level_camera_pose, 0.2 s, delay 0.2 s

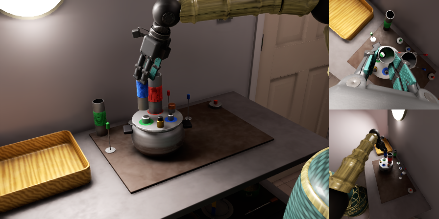R -71 391 1042, -33 92 22, 56 0 83, 36. Base. Camera 702, -1 45 89, 100 2 0
R482598510467592522556500583036 B500500500

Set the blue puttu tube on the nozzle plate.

R504599510467592521553500585022
